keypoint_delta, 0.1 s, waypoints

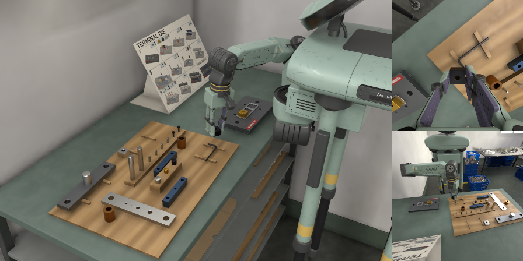R 73 771 1216, -5 100 1, -89 -4 -46, 30. Base. Camera 1707, 0 54 84, 100 -1 0

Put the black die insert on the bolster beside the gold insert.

R514498522492499494510500512 B499500500
